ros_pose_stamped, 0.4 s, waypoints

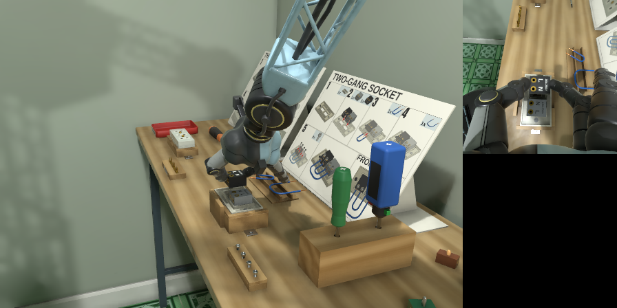R 536 -43 96, 33 58 -74, 87 -49 0, 33, tips 0 -30 175, 30 107 171, 0 27 178, -30 107 171. Camera -110 -606 459, 70 62 -35, 66 -75 0
pose: {position: {x: 0.5365, y: -0.0434, z: 0.0958}, orientation: {x: -0.805, y: -0.474, z: -0.309, w: 0.180}}
gripper: {position: 0.0333}
thumb: {thumb_x: 0.0000, thumb_y: -0.0296, thumb_z: 0.1752}
index: {index_x: 0.0303, index_y: 0.1067, index_z: 0.1711}
middle: {middle_x: 0.0000, middle_y: 0.0270, middle_z: 0.1777}
ring: {ring_x: -0.0303, ring_y: 0.1067, ring_z: 0.1711}

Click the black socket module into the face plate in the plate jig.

pose: {position: {x: 0.5304, y: -0.0488, z: 0.0878}, orientation: {x: -0.805, y: -0.473, z: -0.308, w: 0.182}}
gripper: {position: 0.0184}
thumb: {thumb_x: 0.0000, thumb_y: -0.0070, thumb_z: 0.1668}
index: {index_x: 0.0303, index_y: 0.1073, index_z: 0.1707}
middle: {middle_x: 0.0000, middle_y: -0.0076, middle_z: 0.1629}
ring: {ring_x: -0.0303, ring_y: 0.1073, ring_z: 0.1707}
